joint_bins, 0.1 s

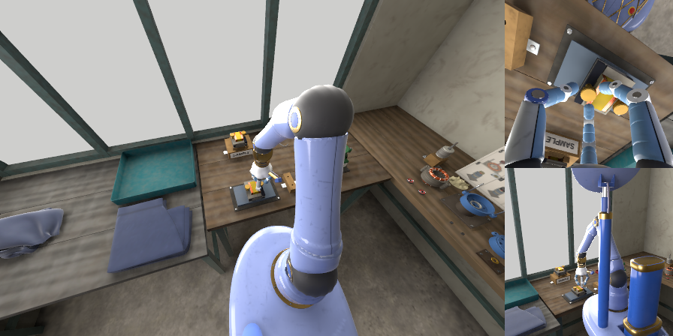R joints -1 26 9 121 -7 33 -84, 441 58 85, 0 0 -100, -16 99 0, 37, tips 0 -26 146, 23 13 146, -23 13 146. Torso joints 538. Base. Camera 15 143 755, 61 -7 -79, -11 -99 0

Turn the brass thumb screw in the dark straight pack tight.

136 129 139 128 118 129 94 54 128 130 128 126 127 128 130 127 128 128 128 128 128
